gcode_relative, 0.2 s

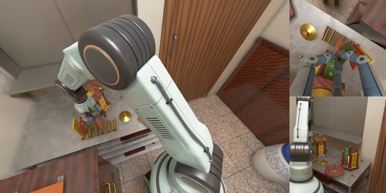R 461 229 188, 0 -1 -100, 29 96 -1, 21, tips 0 -19 146, 16 9 146, -16 9 147. Base. Head -34 51. Camera 32 168 756, 52 -35 -78, -56 -83 0

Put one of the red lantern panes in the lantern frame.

G91 G1 X-0.7 Y0.7 Z-1.7 A0.0 B0.0 C0.0 S20.9
